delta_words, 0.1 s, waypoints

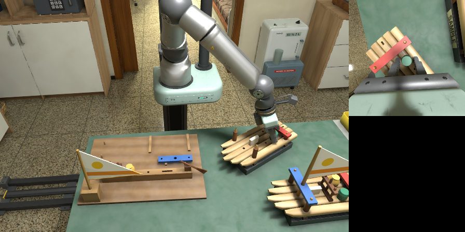R 341 699 716, 35 94 -2, -4 -1 -100, 38. Camera 780, -2 64 77, 100 3 0

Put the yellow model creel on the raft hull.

R up 3 tipaway 1
